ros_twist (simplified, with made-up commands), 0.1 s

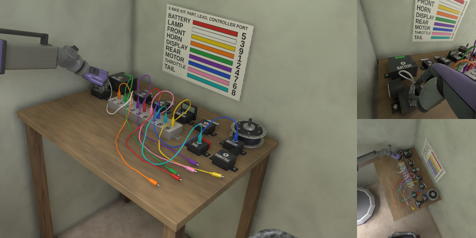R 798 357 50, 32 40 -86, 80 -60 2, 3, tips 15 31 121, 16 63 122, 6 36 86, -8 32 78, -18 32 70. Base. Camera 103 -859 663, 61 63 -48, 75 -66 9

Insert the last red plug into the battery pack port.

twist: {linear: {x: -0.046, y: -0.054, z: 0.103}, angular: {x: 0.00, y: 0.00, z: 0.00}}
gripper: {position: 0.005}
thumb: {thumb_x: 0.000, thumb_y: 0.000, thumb_z: 0.000}
index: {index_x: 0.000, index_y: 0.000, index_z: 0.000}
middle: {middle_x: 0.000, middle_y: 0.000, middle_z: 0.000}
ring: {ring_x: 0.000, ring_y: 0.000, ring_z: 0.000}
little: {little_x: 0.000, little_y: 0.000, little_z: 0.000}
cmd_vel: {linear: {x: 0.000, y: 0.000}, angular: {z: 0.00}}
